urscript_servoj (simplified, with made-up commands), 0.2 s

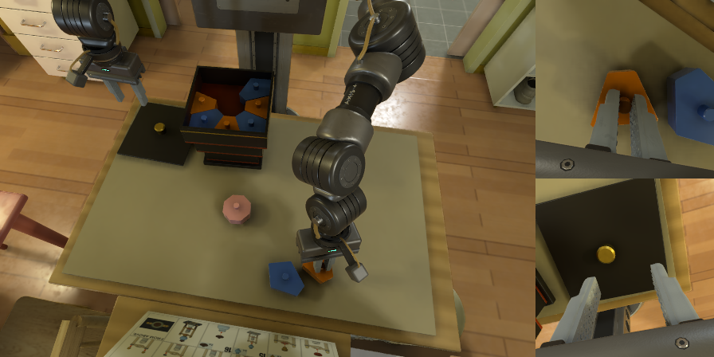R joints 128 41 -119 131 -70 19 3, 414 -278 154, 0 0 -100, -11 -99 0, 50. L joints 99 2 -128 40 -62 21 -30, 748 196 56, 25 6 -97, 26 -97 0, 12. Torso joints 641. Base. Camera 884 85 696, -46 -3 -89, -8 100 1
right: servoj([2.2414, 0.7170, -2.0843, 2.2902, -1.2150, 0.3382, 0.0472])
right: rq_move(139)
left: servoj([1.7254, 0.0371, -2.2294, 0.6967, -1.0827, 0.3738, -0.5256])
left: rq_move(227)
set_torso([0.641])
set_base([0.000, 0.000, 0.0000])

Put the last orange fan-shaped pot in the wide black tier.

right: servoj([2.2420, 0.7169, -2.0838, 2.2921, -1.2149, 0.3380, 0.0493])
left: servoj([1.7765, 0.0870, -2.1665, 0.8521, -1.1128, 0.3029, -0.4799])
left: rq_move(234)
set_base([0.000, 0.000, 0.0001])
